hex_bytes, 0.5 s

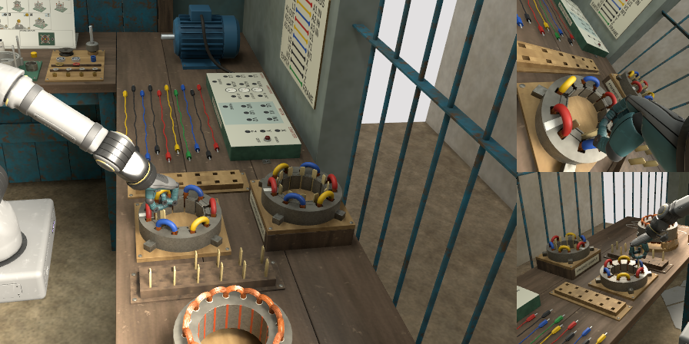R -156 746 1004, 1 100 0, 82 -1 57, 0, tips 14 35 89, 16 43 90, 6 37 54. Base. Camera 1637, 4 53 85, 100 -7 0

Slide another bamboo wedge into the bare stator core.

809805935800800800FFF80080080080080080080080D7F3800800800
